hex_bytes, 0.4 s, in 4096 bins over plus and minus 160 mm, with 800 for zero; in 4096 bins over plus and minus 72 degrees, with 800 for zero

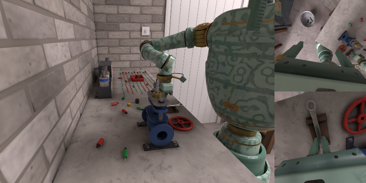R 122 306 626, 0 100 0, 15 0 -99, 13. L 198 -22 174, 0 100 0, -48 0 87, 110. Base. Camera 334, 0 35 94, 100 0 0

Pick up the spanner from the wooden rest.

7F481259E8008026AFFFF800800800800800800000800800800
